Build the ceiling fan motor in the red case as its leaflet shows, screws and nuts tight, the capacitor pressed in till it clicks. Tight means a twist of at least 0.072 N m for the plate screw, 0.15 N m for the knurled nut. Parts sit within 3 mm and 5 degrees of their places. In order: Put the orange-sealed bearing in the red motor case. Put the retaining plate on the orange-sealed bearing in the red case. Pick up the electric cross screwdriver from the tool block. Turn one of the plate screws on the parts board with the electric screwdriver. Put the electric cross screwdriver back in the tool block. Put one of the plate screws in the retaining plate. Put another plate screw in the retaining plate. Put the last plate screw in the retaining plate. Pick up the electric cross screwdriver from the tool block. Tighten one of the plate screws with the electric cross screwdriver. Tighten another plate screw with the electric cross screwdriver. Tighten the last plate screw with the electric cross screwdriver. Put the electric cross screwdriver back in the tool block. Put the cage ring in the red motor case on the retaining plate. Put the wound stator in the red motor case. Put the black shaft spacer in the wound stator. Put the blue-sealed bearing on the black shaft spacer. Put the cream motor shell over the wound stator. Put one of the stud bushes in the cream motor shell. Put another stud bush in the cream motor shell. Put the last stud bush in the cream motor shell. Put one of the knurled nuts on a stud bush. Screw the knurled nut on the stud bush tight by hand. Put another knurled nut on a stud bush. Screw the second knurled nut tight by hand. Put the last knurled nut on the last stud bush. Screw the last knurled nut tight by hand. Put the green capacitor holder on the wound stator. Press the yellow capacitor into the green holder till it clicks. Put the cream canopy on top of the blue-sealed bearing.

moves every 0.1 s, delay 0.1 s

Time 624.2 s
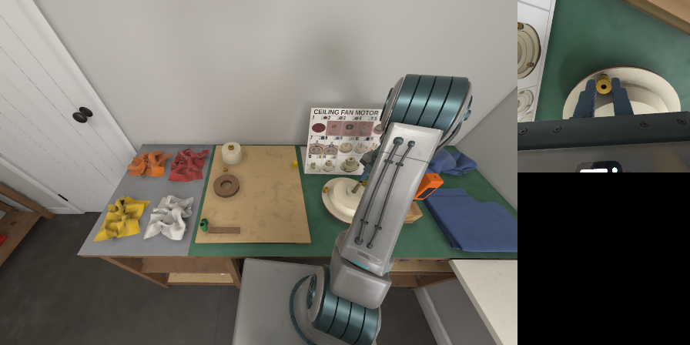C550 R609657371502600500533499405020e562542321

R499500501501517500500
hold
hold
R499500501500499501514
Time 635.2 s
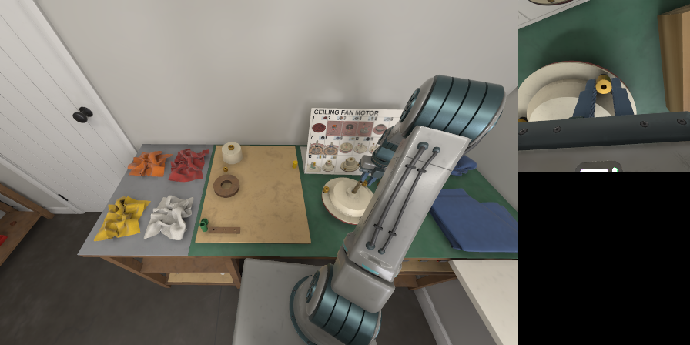C550 R607658371501600502596499472020e570541316

R500500500500549500500
R500500500500554500500
R499500500500555500500
R499500500500556500500
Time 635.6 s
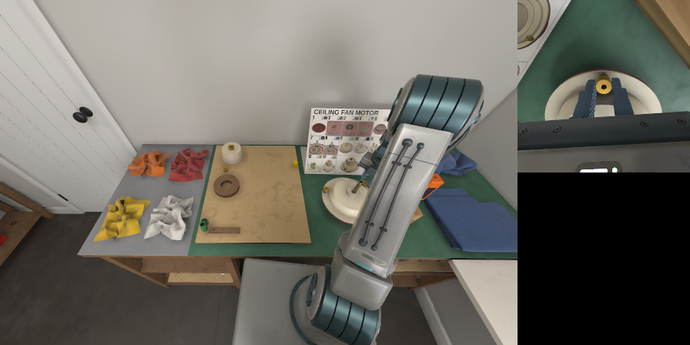C550 R608658371502600501561499421020e565542319

R499500500500543500500
R499500500500521500500
hold
hold
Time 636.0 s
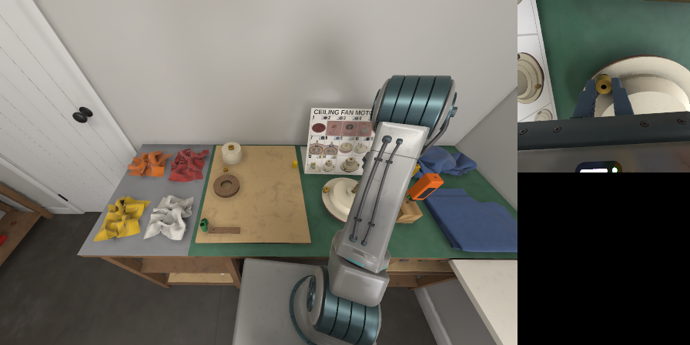C550 R609658370502600500506499400020e560543323

R499500500500500500514
R499500500500500500505
R499500500500499500500
hold
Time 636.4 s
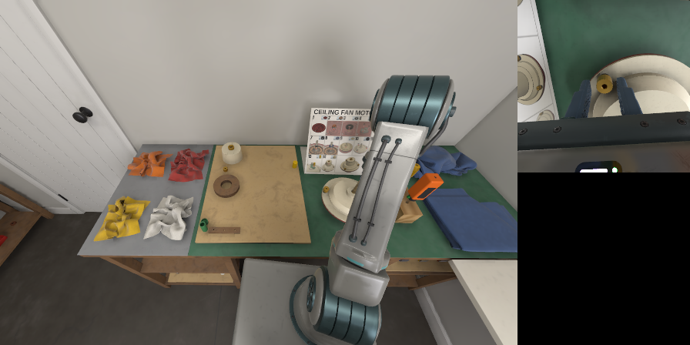C550 R609658370502600500505499400033e559543323

R501499499500496500500
R501500499500477500500
R501500500500457500500
R501500500500447500500
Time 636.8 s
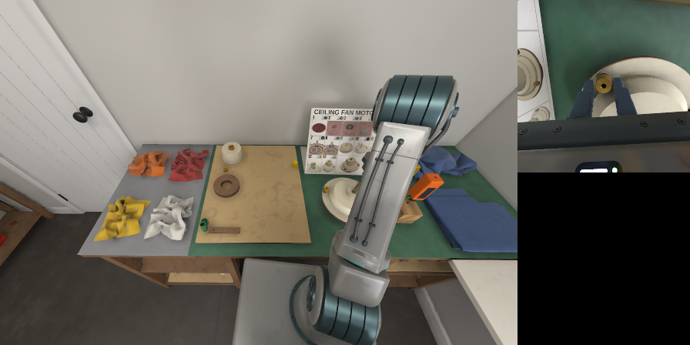C550 R609658370502600500519499402025e561543322

R500500500500445500500
R500500500500445500500
R501499500500449500500
R501499500500468500500
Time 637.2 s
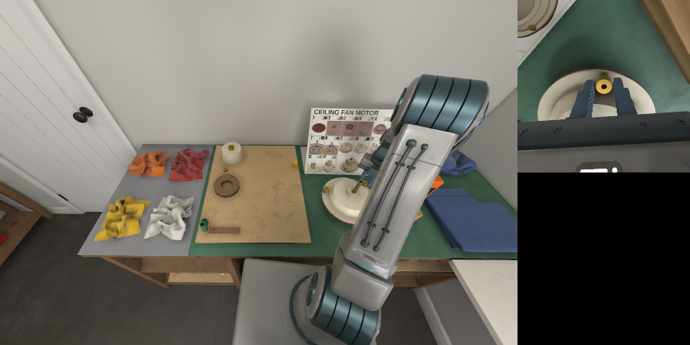C550 R608658371502600501584499445025e567541317

hold
R499500501
R500500501500500500474
R500500500
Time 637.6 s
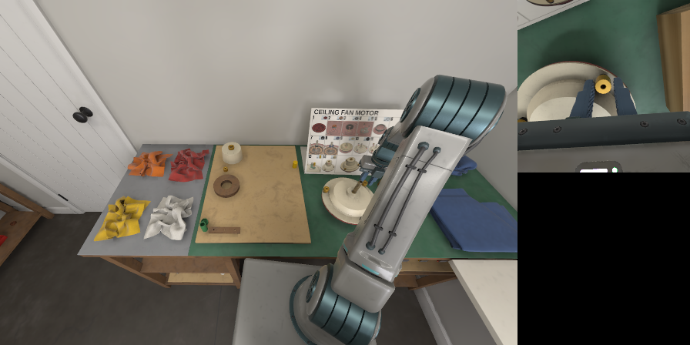C550 R608658371501600502596499471025e570541316

hold
hold
R500500500500504500500
R500500499500523500500
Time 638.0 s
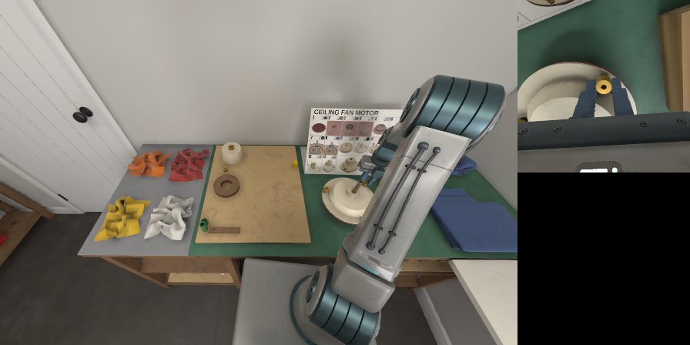C550 R608658371501600502596499470020e570541316

R500500499500543500500
R500500499500552500500
R499500500500554500500
R499500500500554500500
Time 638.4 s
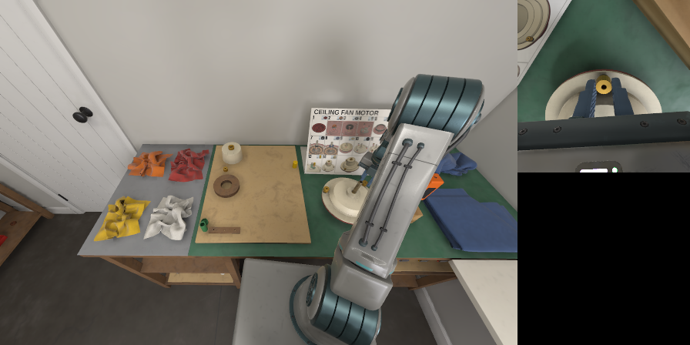C550 R608658371502600501561499421020e565542319

R499500500500551500515
R499500500500532500505
R499500500500512500500
hold
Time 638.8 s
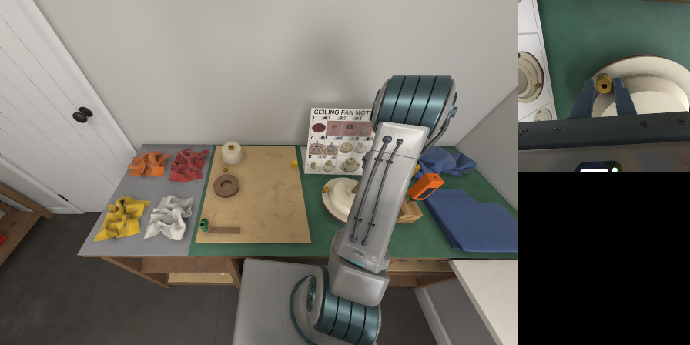C550 R609658370502600499507499400025e560543322

R501500499500496500500
R500500499500477500500
R500500500500458500500
R501500500500448500500
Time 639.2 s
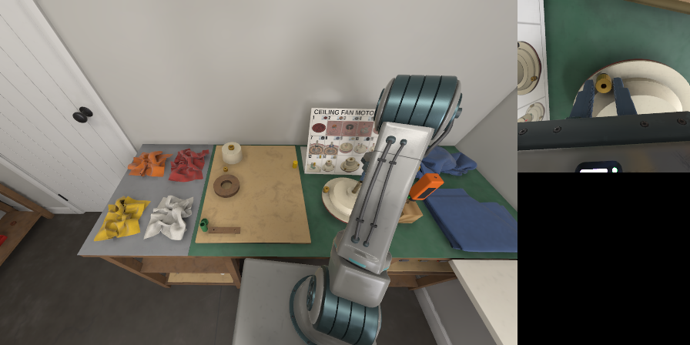C550 R609658370502600500528499404025e561543322

R501500500500446501500
R501499500500446501500
R500499501500449500500
R499500501500468500500
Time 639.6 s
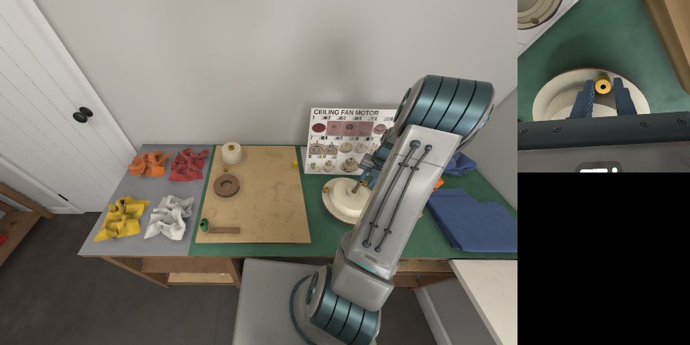C550 R608658371501600501588500452025e568542317

R499500500500488500500
R500500500
R500500500500501500475
R500500500500501500500
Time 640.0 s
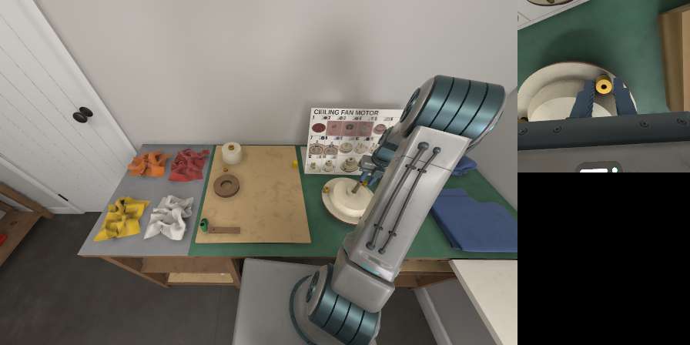C550 R608658371501600501596500470022e570541316

hold
hold
R500500500500504500500
R500500500500522500500
R499500500500542500500
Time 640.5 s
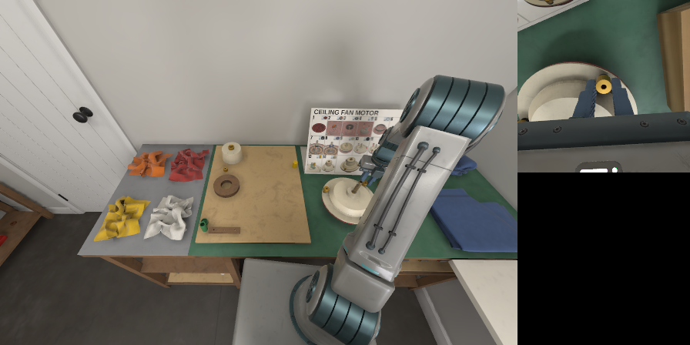C550 R608658371501600501595500468020e569541316

R499500500500552500500
R499500500500553500500
R500500500500553500500
R500500500500550500500
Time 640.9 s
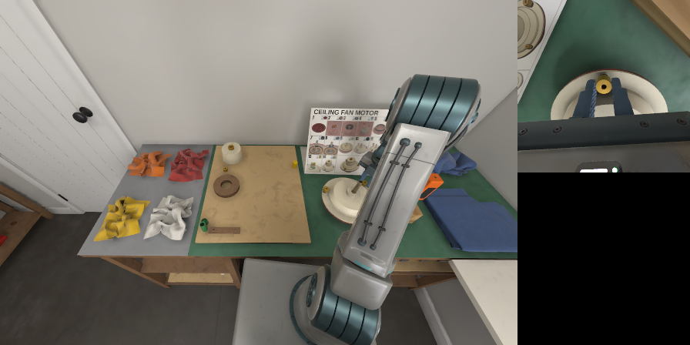C550 R608658371502600501553500415020e564542320

R500500500500532500500
hold
hold
R500500500500500500500
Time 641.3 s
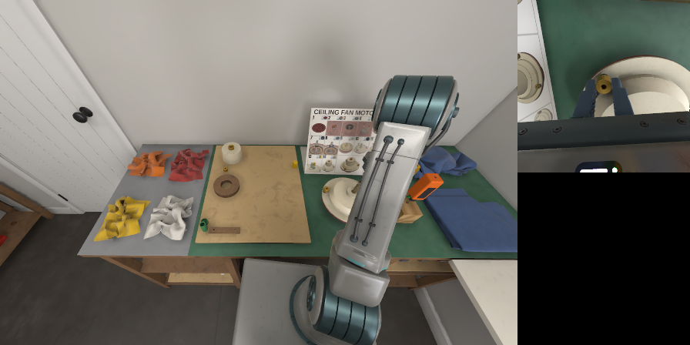C550 R609658370502600500508500400020e560543322

hold
R500500500500500500515
R500500500500500500505
R500500500500496500500
R499500500500478500500
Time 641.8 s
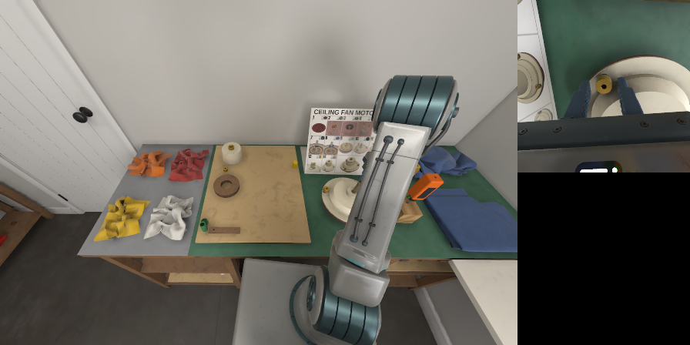C550 R609658370502600500508500400027e560543322

R500500500500459500500
R500500499500449500500
R500500499500447500500
R500500500500447500500
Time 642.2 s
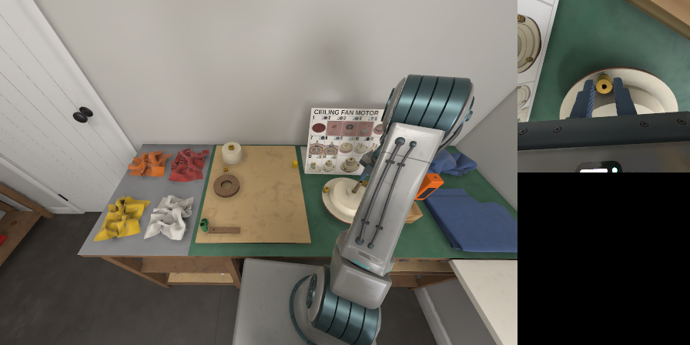C550 R608658371502600501555500416025e564542320

R500500500500450500500
R500500500500468500500
hold
hold
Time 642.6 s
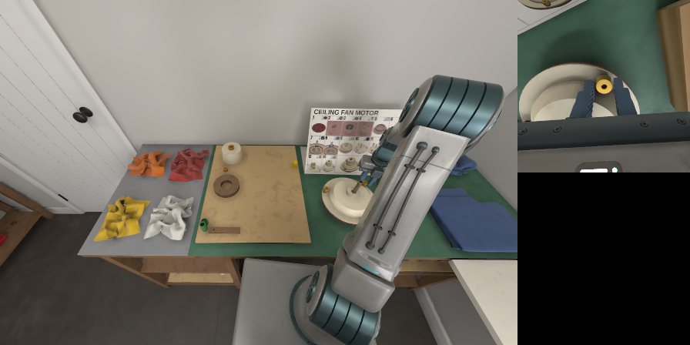C550 R607658371501600501595500468025e569541316

R500500500500500500475
hold
hold
hold
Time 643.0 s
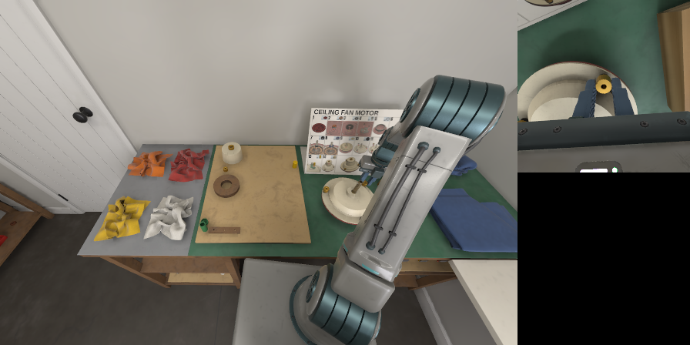C550 R607658371501600501595499469020e570541316

R499499500500504500500
R499499500500522500500
R499499500500541500500
R499499500500551500500
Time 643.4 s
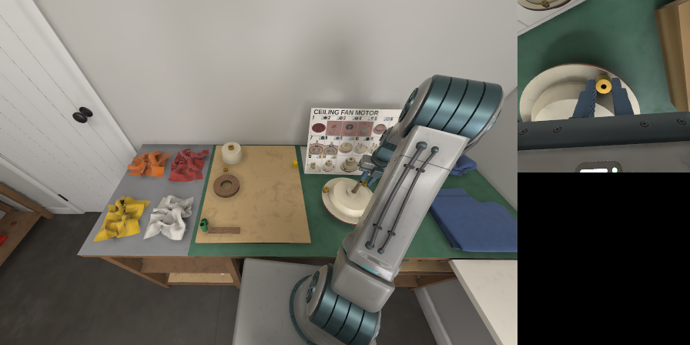C550 R607658371501600501590499457020e568541317

R499499500500553500500
R499499500500553500500
R500499500500549500515
R500499500500531500505
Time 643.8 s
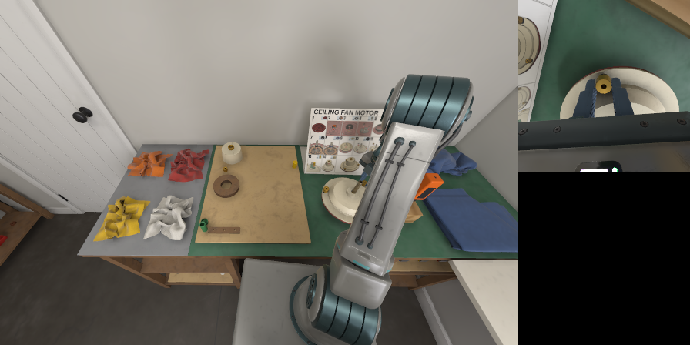C550 R608658370502600500536499407020e562542321

R500499500500512500500
hold
R500500500500496500500
R500500500500478500500
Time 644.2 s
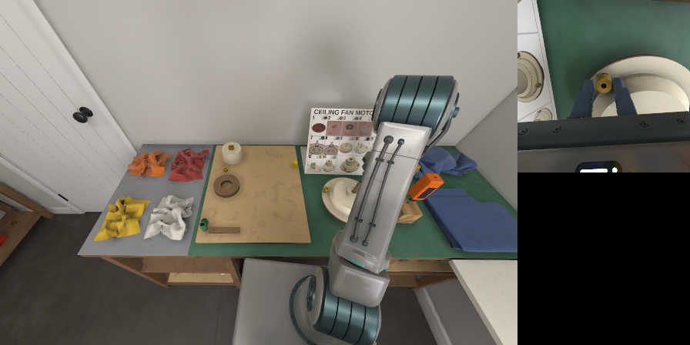C550 R609658370502600500508499400025e560543322

R500501500500459500500
R501501500500449500500
R500501500500447500500
R500500500500448500500
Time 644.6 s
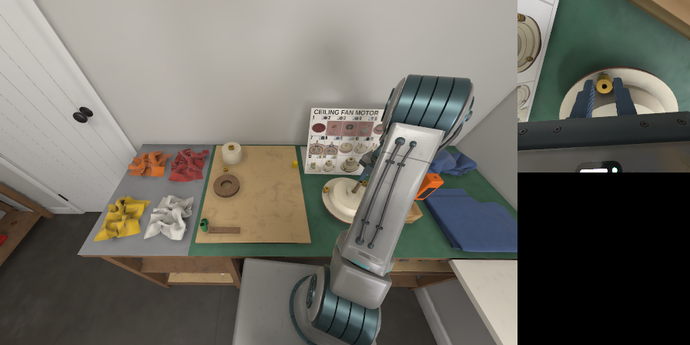C550 R608658371502600500555499417025e564542320

R500500500500451500500
R500500500500469500500
hold
R500500500500498500500
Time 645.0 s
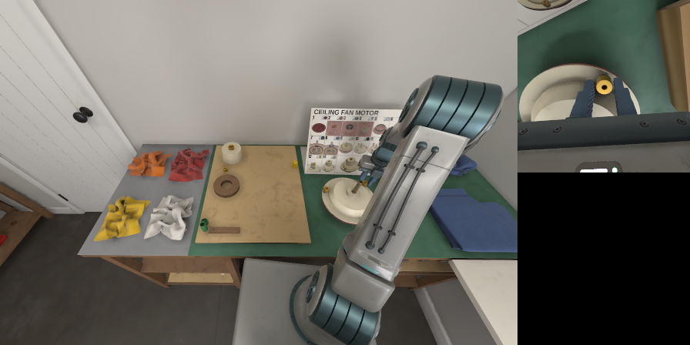C550 R607658371501600501594499467025e569542316

R500500500500500500474
hold
hold
hold
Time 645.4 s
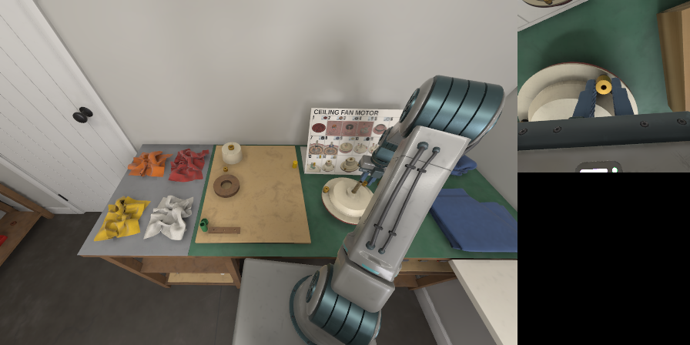C550 R607658371501600501595499469020e570542316

R499500500500504500500
R500500500500522500500
R500499500500541500500
R500499500500550500500
